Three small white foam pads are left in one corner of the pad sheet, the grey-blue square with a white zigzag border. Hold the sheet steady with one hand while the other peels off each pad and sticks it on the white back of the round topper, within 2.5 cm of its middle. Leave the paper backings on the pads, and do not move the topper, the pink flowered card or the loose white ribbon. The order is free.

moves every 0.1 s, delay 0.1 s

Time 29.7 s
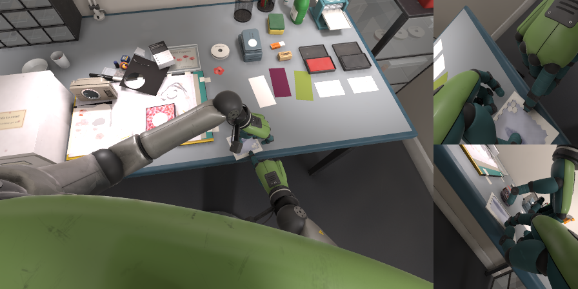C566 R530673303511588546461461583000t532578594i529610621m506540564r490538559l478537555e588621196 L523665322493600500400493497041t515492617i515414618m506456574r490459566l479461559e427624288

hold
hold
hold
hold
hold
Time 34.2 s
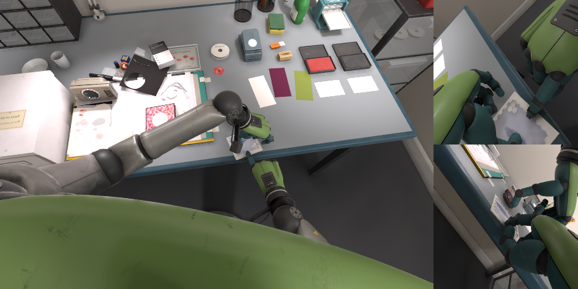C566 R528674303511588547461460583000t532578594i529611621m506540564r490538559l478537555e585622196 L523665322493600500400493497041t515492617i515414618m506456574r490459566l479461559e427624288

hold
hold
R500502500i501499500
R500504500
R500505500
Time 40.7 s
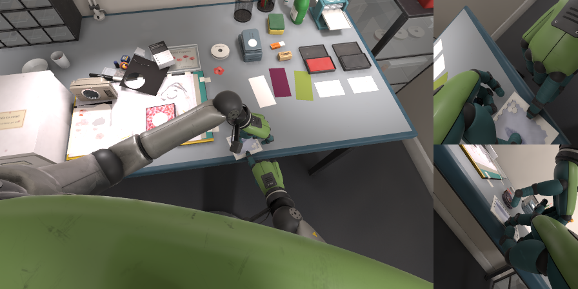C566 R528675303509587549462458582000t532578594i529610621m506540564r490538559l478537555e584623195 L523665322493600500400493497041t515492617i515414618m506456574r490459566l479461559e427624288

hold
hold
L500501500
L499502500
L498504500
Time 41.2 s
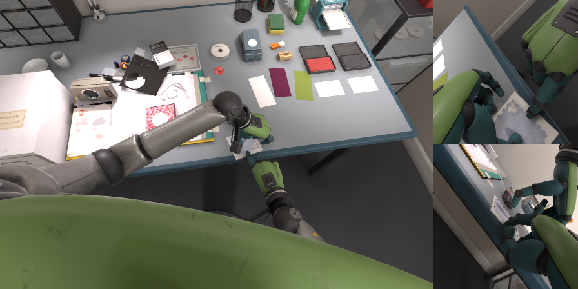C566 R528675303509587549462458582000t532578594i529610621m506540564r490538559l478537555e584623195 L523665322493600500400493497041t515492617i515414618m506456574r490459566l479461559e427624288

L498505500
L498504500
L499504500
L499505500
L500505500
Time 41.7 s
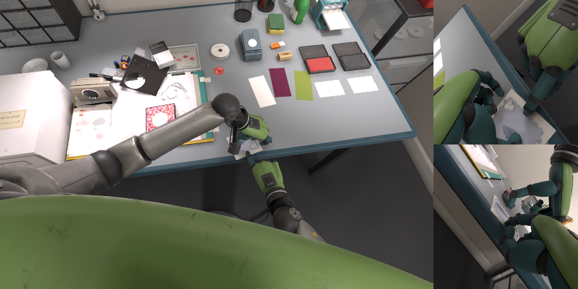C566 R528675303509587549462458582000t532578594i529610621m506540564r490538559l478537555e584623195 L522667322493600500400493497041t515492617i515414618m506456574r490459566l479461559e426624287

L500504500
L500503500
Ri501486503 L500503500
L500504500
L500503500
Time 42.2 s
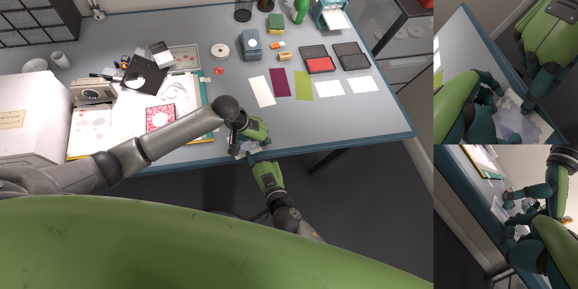C566 R528675303510587549462458582000t532578594i529610621m506540564r490538559l478537555e584623195 L522669322493600500400493497041t515492617i515415618m506456574r490459566l479461559e426625287

Ri500485504 L500500500
Ri500484504
hold
Ri500483505
Ri501484505
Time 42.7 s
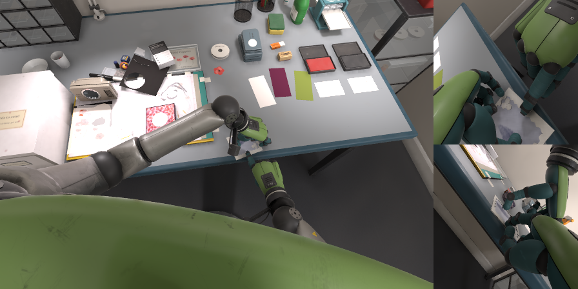C566 R528675303510587549462458582000t532578594i528610621m506540564r490538559l478537555e584623195 L522669322493600500400493497041t515492617i515415618m506456574r490459566l479461559e426625287

Ri501483505
Ri501484505
hold
Li499500501
Ri501484504
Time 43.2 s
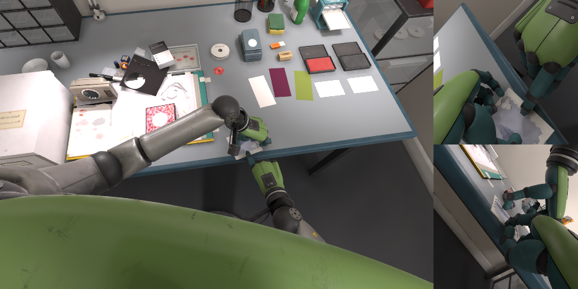C566 R528675303509587549462458582000t532578594i528610622m506540564r490538559l478537555e584622195 L522669322493600500400493497041t515492617i515415618m506456574r490459566l479461559e426625287

hold
Li500499500
hold
hold
hold
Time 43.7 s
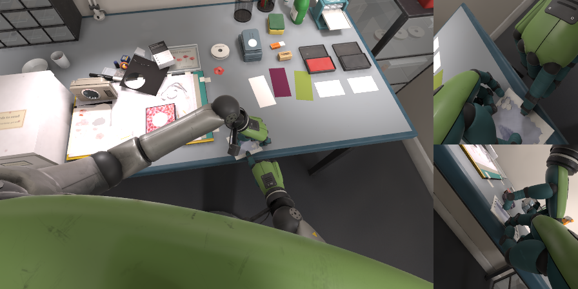C566 R528675303509587549462458582000t532578594i528610621m506540564r490538559l478537555e584622195 L522669321493600500400493497041t515492617i515415619m506456574r490459566l479461559e426625287

hold
hold
hold
L499501500
Ri502485504 L497501499i500499499
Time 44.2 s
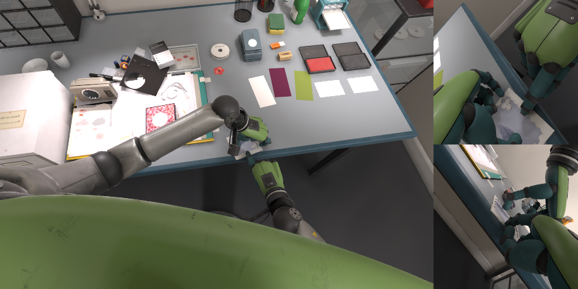C566 R528675303509587549462458582000t532578594i528610621m506540564r490538559l478537555e584623195 L522669322493600500400493497041t515492617i515415619m506456574r490459566l479461559e426625287

L496501499
L496501499
L497501500
L497501500
Li501501501
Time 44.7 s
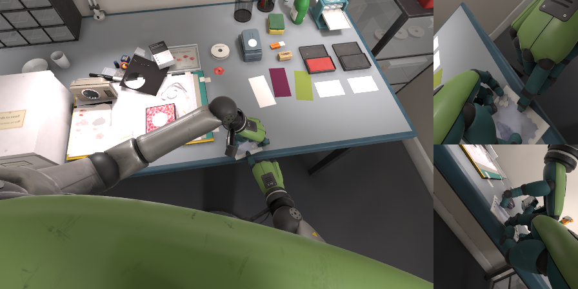C566 R528675304509587549462458582000t532578594i529610621m506540564r490538559l478537555e584623195 L520669321493600500400493497042t515492617i515414618m506456574r490459566l479461559e424625286

L499501500i500501501
L499501501
Ri501485503 L498502501
L498502501
L497502500
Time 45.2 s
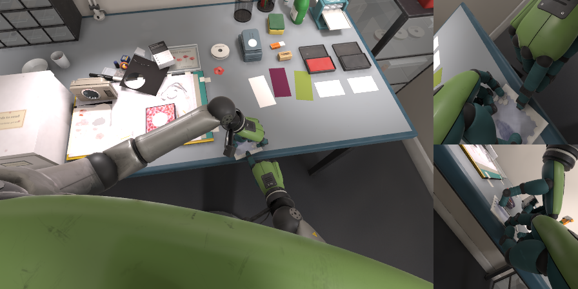C566 R528675303510587549462458582000t532578594i529610621m506540564r490538559l478537555e584623195 L520670321493600500400493497042t515492617i515414618m506456574r490459566l479461559e424625286

Ri501484504 L497501501
Ri501485504 L496501501i500502500
L494501501
Ri501484505 L493501501i500504500
L492501501i501504500
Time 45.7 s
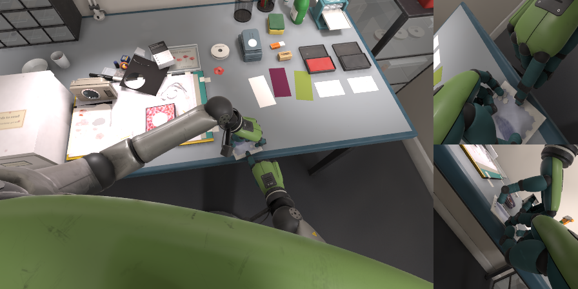C566 R528675304510587549462458582000t532578594i529610621m506540564r490538559l478537555e584623195 L518670321493600500400493497043t515492617i515412618m506456574r490459566l479461559e422625286

Ri501483505 L492501501i501504500
Ri501484505 L492501501
L492501500
L492501499
L493501499
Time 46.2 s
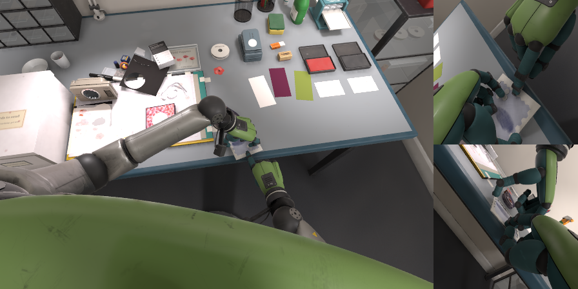C566 R528675303509587549462458582000t532578594i529610622m506540564r490538559l478537555e584622195 L513670321493600500400493497041t515492617i515416618m506456574r490459566l479461559e418624285

L495501500i499500500
Ri501485504 L497501500
hold
Li500499500
hold
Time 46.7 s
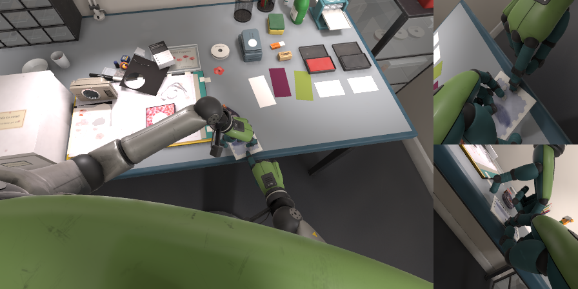C566 R528675303509587549462458582000t532578594i529610622m506540564r490538559l478537555e584622195 L511670321493600500400493497041t515492617i515416618m506456574r490459566l479461559e416624284

hold
R501507499i501485503
Li500499501
hold
hold
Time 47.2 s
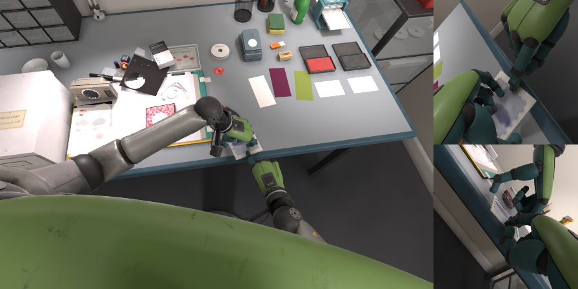C566 R528675304510587549462458582000t532578594i529609621m506540564r490538559l478537555e584623195 L511670321493600500400493497041t515492617i515415618m506456574r490459566l479461559e416624284

Ri500484504
hold
Li500498500
hold
hold
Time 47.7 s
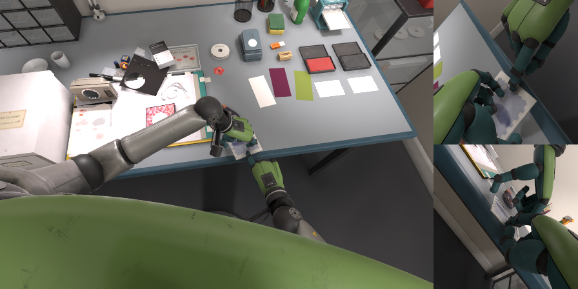C566 R528675304510587549462458582000t532578594i529610621m506540564r490538559l478537555e584623195 L511670321493600500400493497041t515492617i515415618m506456574r490459566l479461559e416624284

hold
Ri501483505
Li501498501
hold
Ri501484504 Li500497501
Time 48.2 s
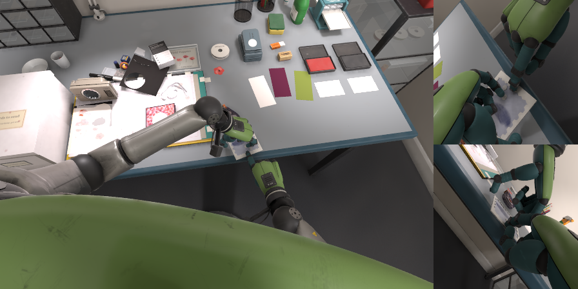C566 R528675304510587549462458582000t532578594i529609622m506540564r490538559l478537555e584623195 L511670321493600500400493497041t515492617i515415618m506456574r490459566l479461559e416624284

Li500497500
Ri501485504
hold
hold
hold
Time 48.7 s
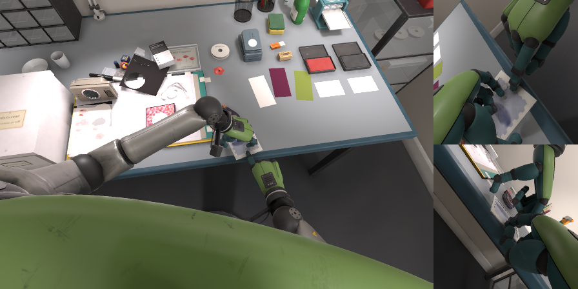C566 R528675304510587549462458582000t532578594i529609622m506540564r490538559l478537555e584623195 L511670321493600500400493497041t515492617i515414618m506456574r490459566l479461559e416624284

hold
hold
Li499498500
Ri501486504
hold
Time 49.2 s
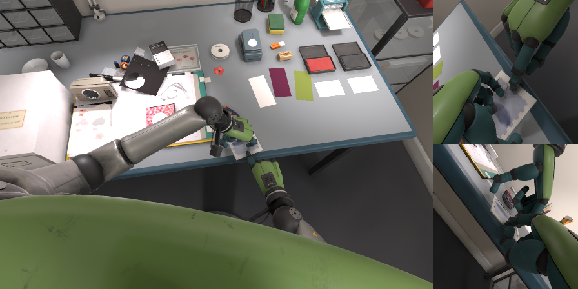C566 R528675304510587549462458582000t532578594i529609622m506540564r490538559l478537555e584623195 L511670321493600500400493497041t515492617i515414618m506456574r490459566l479461559e416624284

hold
hold
hold
hold
hold
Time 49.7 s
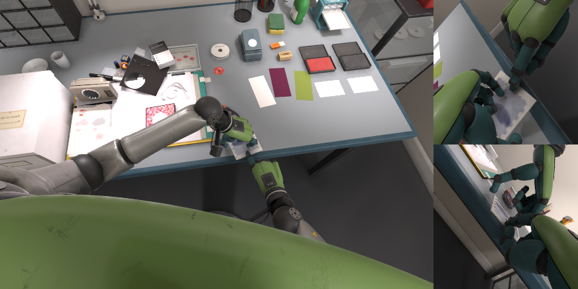C566 R528675303510587549462458582000t532578594i529610621m506540564r490538559l478537555e584623195 L511670321493600500400493497041t515492617i515414618m506456574r490459566l479461559e416624284

hold
Ri502486504
Li500498501
hold
hold
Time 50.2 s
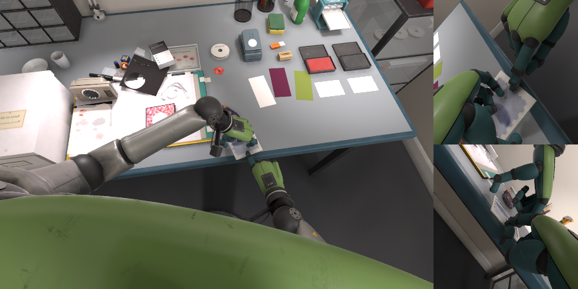C566 R528675303510587549462458582000t532578594i529610621m506540564r490538559l478537555e584623195 L511670321493600500400493497041t515492617i515415618m506456574r490459566l479461559e416624284

hold
hold
Li500498500
hold
hold
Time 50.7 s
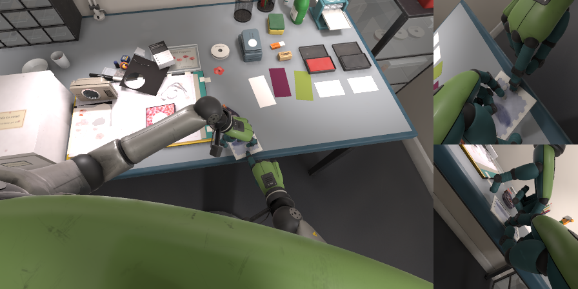C566 R528675303510587549462458582000t532578594i529610621m506540564r490538559l478537555e584622195 L511670321493600500400493497041t515492617i515415618m506456574r490459566l479461559e416624284

hold
hold
Ri501485504
hold
hold
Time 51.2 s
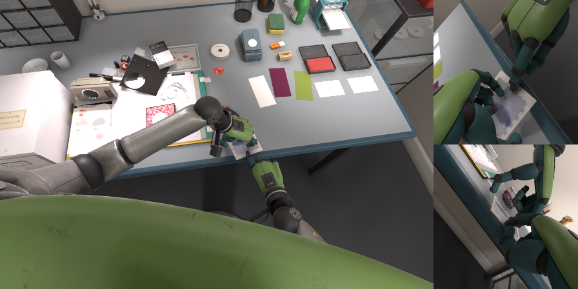C566 R528675303510587549462458582000t532578594i529610621m506540564r490538559l478537555e584622195 L511670321493600500400493497041t515492617i515415618m506456574r490459566l479461559e416624284

hold
hold
hold
hold
hold
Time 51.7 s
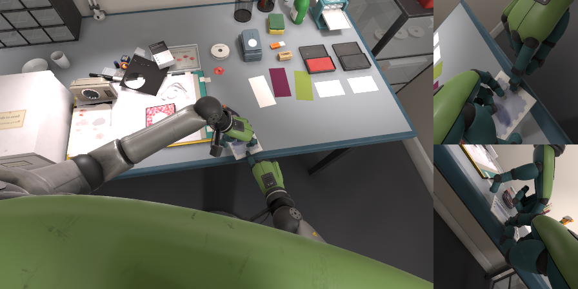C566 R528675303510587549462458582000t532578594i529610621m506540564r490538559l478537555e584622195 L511670321493600500400493497041t515492617i515415618m506456574r490459566l479461559e416624284

hold
hold
Ri501486503
hold
hold
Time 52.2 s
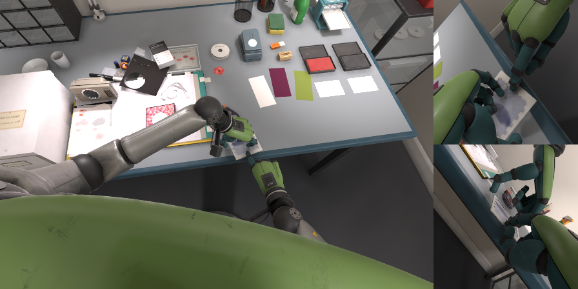C566 R528675304510587549462458582000t532578594i529610621m506540564r490538559l478537555e584623195 L511670321493600500400493497041t515492617i515414618m506456574r490459566l479461559e416624284

Ri501485504
Li500498500
hold
Ri500484504
hold
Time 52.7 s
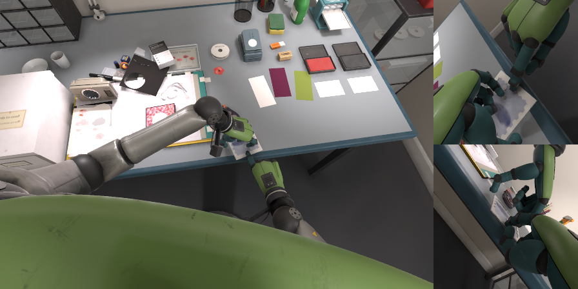C566 R528675304510587549462458582000t532578594i529610621m506540564r490538559l478537555e584623195 L511670321493600500400493497041t515492617i515414618m506456574r490459566l479461559e416624284

Ri500484505
hold
Ri501484505
Ri501485504
hold
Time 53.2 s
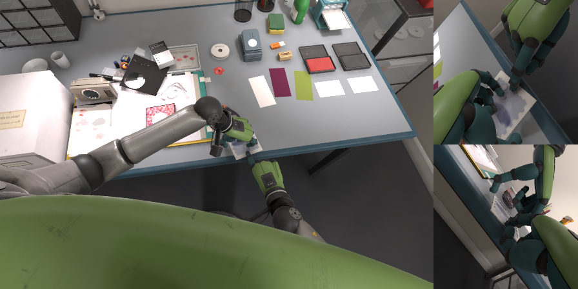C566 R528675303510587549462458582000t532578594i528610622m506540564r490538559l478537555e584623195 L511670321493600500400493497041t515492617i515414618m506456574r490459566l479461559e416624284

Ri501485504
hold
hold
hold
Li500499500
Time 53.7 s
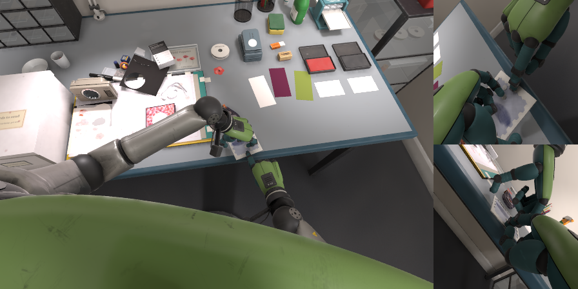C566 R528675303510587549462458582000t532578594i528609622m506540564r490538559l478537555e584623195 L511670321493600500400493497041t515492617i515414618m506456574r490459566l479461559e416624284

hold
hold
hold
Ri502486504 Li500499501
hold
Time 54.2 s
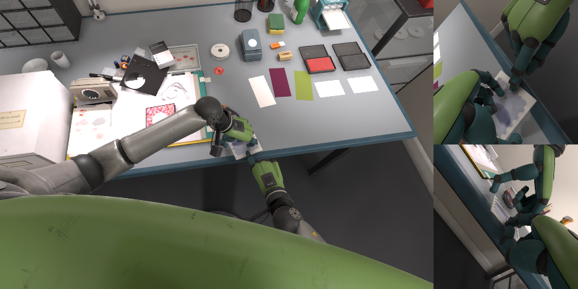C566 R528675303510587549462458582000t532578594i528609622m506540564r490538559l478537555e584623195 L511670321493600500400493497041t515492617i515414618m506456574r490459566l479461559e416624284

L500500500
L500498500
L501496500t500499499i500500499
L503489501t501494490i501507490
L504482501t501489489i501512489
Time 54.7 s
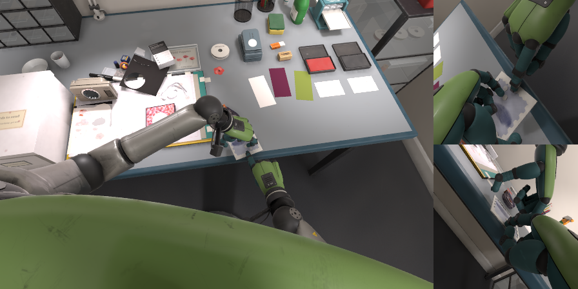C566 R528675303510587549462458582000t532578594i529610621m506540564r490538559l478537555e584622195 L511668321493600500400493497040t515491616i515415618m506456574r490459566l479461559e416623285

L506485502500503499500t501489492i501511492
L509493503499507498500t501491497i501510498
L511500504499509497500t502489499i502510500
L513503504499510497500i501511500
L514504503500511496500i501505500
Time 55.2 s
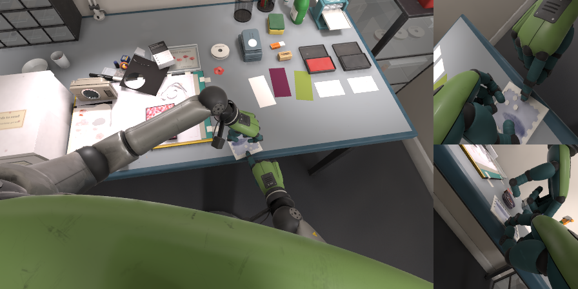C566 R528675303510587549462458582000t532578594i529610621m506540564r490538559l478537555e584622195 L516664322496600500400496507014t517474606i518433608m506456574r490459566l479461559e419622289

L514504504500511496500t500496500i500504500
L512503504499509497500t499503499i500504498
L511502503499508498500t499505500i500501500
L507502502500506498500t500499500
Ri501486503 L505502502
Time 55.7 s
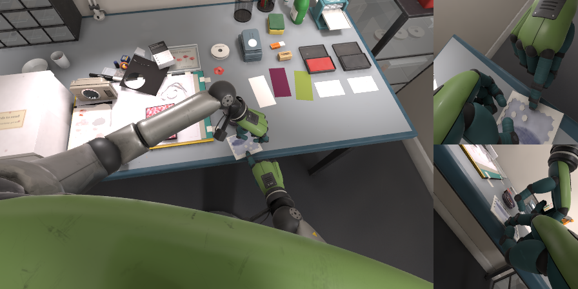C566 R528675303510587549462458582000t532578594i529610621m506540564r490538559l478537555e584622195 L523665324502600499403502525010t517473606i518439608m506456574r490459566l479461559e425621294

L502502501500501499500
L501500500500501500500t501496499i501505498r500500499
Ri501485504 L500500500t500501500i500501500r500501500
Lt500500501i500499500
Ri500485504 Lt500500501
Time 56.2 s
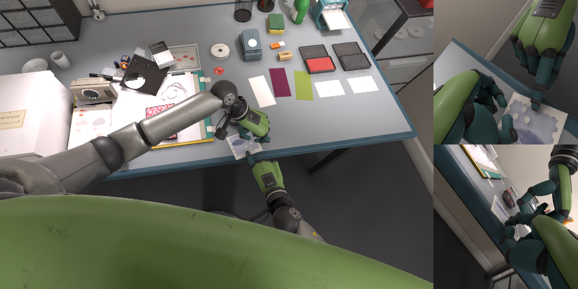C566 R528675303510587549462458582000t532578594i529610621m506540564r490538559l478537555e584623195 L524666324502600499404503527005t517468606i518440608m506456574r490460566l479461559e427621294

hold
Ri500484504
hold
Ri501484505
Ri501484505
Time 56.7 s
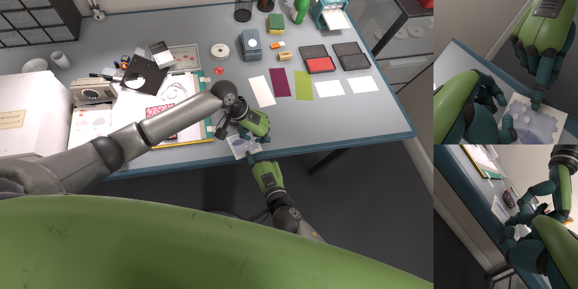C566 R528675303510587549462458582000t532578594i529610621m506540564r490538559l478537555e584623195 L524666324502600499404503527005t518468607i518438608m506456574r490460566l479461559e427621294

hold
Ri501485504
hold
hold
hold
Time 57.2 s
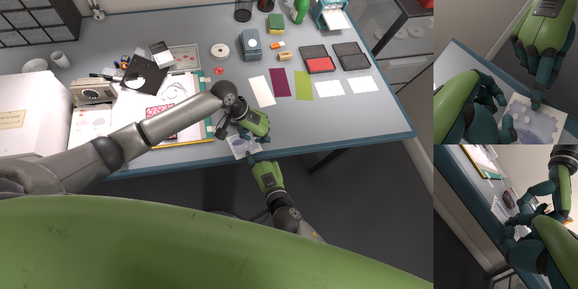C566 R528675303510587549462458582000t532578594i529609622m506540564r490538559l478537555e584623195 L524666324502600499404503527005t518468607i518438608m506456574r490460566l479461559e427621294

hold
hold
hold
hold
hold
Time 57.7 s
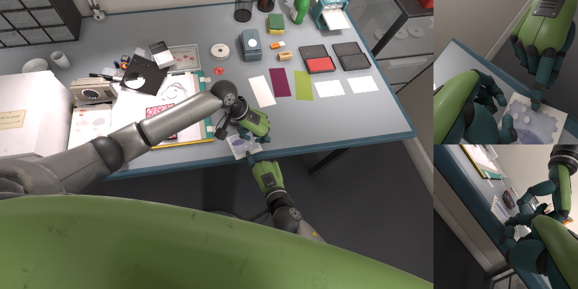C566 R528675303510587549462458582000t532578594i529609622m506540564r490538559l478537555e584623195 L524666324502600499404503527005t518468607i518438608m506456574r490460566l479461559e427621294

hold
hold
Ri501486504
hold
hold
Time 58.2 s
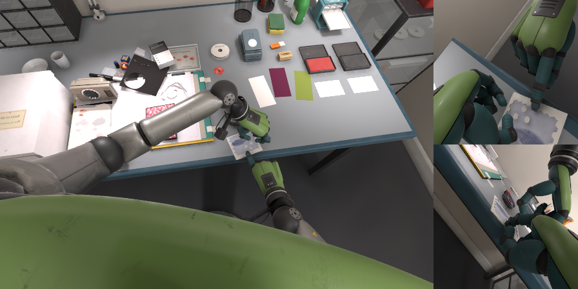C566 R528675303510587549462458582000t532578594i529610622m506540564r490538559l478537555e584623195 L524666324502600499404503527005t518468607i518438608m506456574r490460566l479461559e427621294

hold
hold
Ri502486504
hold
hold
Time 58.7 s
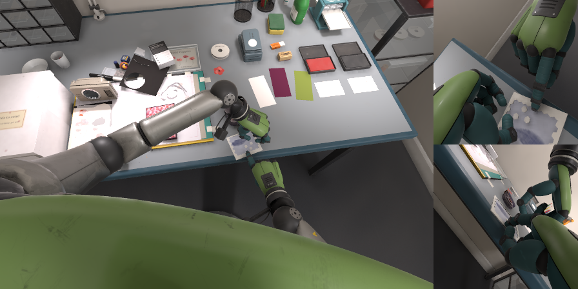C566 R528675303510587549462458582000t532578594i529610621m506540564r490538559l478537555e584622195 L524666324502600499404503527005t518468607i518438608m506456574r490460566l479461559e427621294

hold
hold
hold
hold
hold
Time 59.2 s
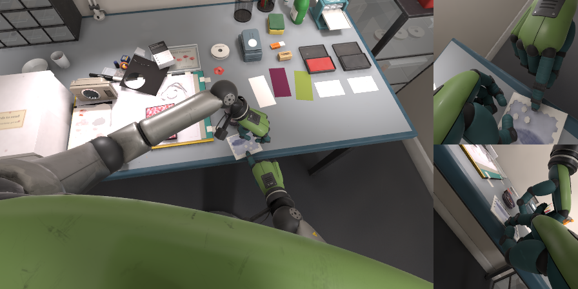C566 R528675303510587549462458582000t532578594i529610621m506540564r490538559l478537555e584622195 L524666324502600499404503527005t518468607i518438608m506456574r490460566l479461559e427621294

hold
Ri501486504
hold
hold
hold
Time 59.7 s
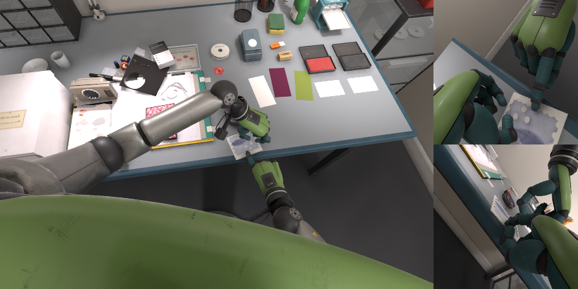C566 R528675303510587549462458582000t532578594i529610621m506540564r490538559l478537555e584622195 L524666324502600499404503527005t518468607i518438608m506456574r490460566l479461559e427621294

hold
Ri501486503
hold
hold
Ri501485504
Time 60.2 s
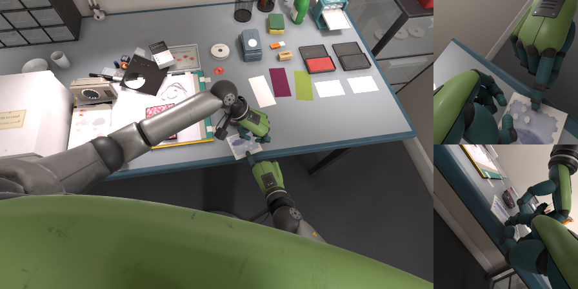C566 R528675303510587549462458582000t532578594i529610621m506540564r490538559l478537555e584623195 L524666324502600499404503527005t518468607i518438608m506456574r490460566l479461559e427621294

hold
hold
Ri500484504
hold
Ri500484505
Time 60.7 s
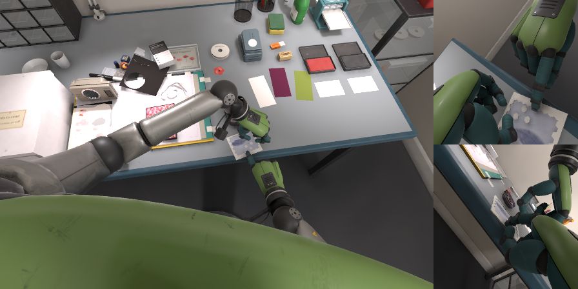C566 R528675303510587549462458582000t532578594i529610621m506540564r490538559l478537555e584623195 L524666324502600499404503527005t518468607i518438608m506456574r490460566l479461559e427621294

hold
hold
Ri501485504
hold
hold
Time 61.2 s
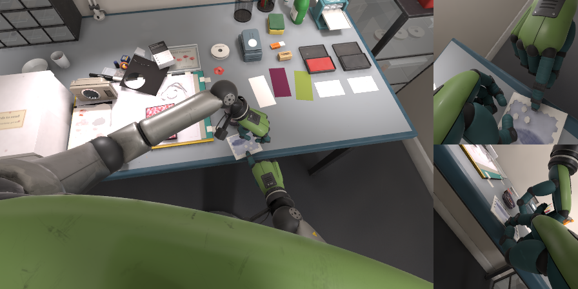C566 R528675303510587549462458582000t532578594i529610621m506540564r490538559l478537555e584623195 L524666324502600499404503527005t518468607i518438608m506456574r490460566l479461559e427621294

hold
hold
hold
hold
hold
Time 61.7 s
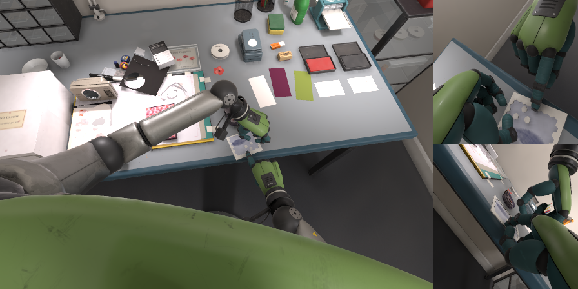C566 R528675303510587549462458582000t532578594i529609621m506540564r490538559l478537555e584623195 L524666324502600499404503527005t518468607i518438608m506456574r490460566l479461559e427621294

hold
hold
hold
hold
Ri502486504
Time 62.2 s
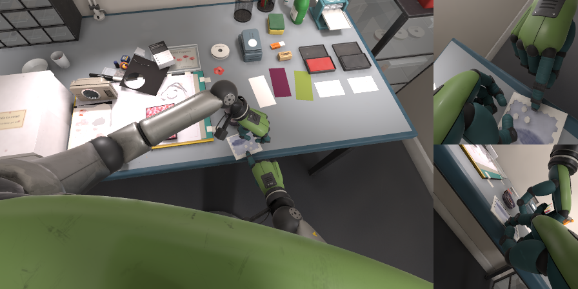C566 R528675303510587549462458582000t532578594i529609621m506540564r490538559l478537555e584623195 L524666324502600499404503527005t518468607i518438608m506456574r490460566l479461559e427621294

L500501500
L500504501
L500508501
L500513501
L501514501
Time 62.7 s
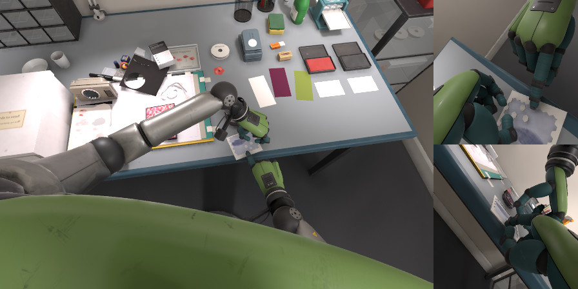C566 R528675303510587549462458582000t532578594i529610621m506540564r490538559l478537555e584622195 L524668325502600499404502527005t518468607i518438608m506456574r490460566l479461559e427621294

L501511501
Ri501486504 L500508500
L500506500
L500505500
hold
